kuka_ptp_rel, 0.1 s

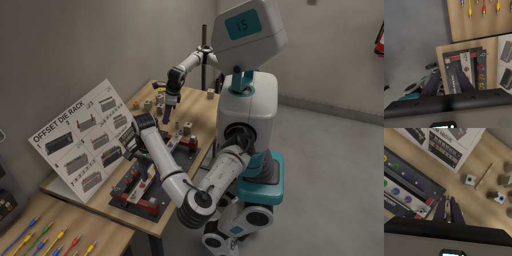R joints 92 40 -84 120 -98 89 63, 431 -115 107, 24 8 -97, 29 -96 0, 15. L joints 126 76 -102 122 -70 105 -53, 335 335 192, 0 0 -100, 98 -19 0, 49. Torso joints 312. Base. Camera 28 982 1004, 18 -75 -63, -97 -23 -1

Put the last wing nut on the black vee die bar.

R: PTP_REL {A1 0.03, A2 -2.56, A3 -0.26, A4 -0.62, A5 -0.33, A6 0.27, A7 1.73}
R: GRIP(0.0)
L: PTP_REL {A1 1.05, A2 -0.01, A3 -1.41, A4 0.16, A5 -0.03, A6 -0.46, A7 -0.06}
SET_torso({t1 1.5})
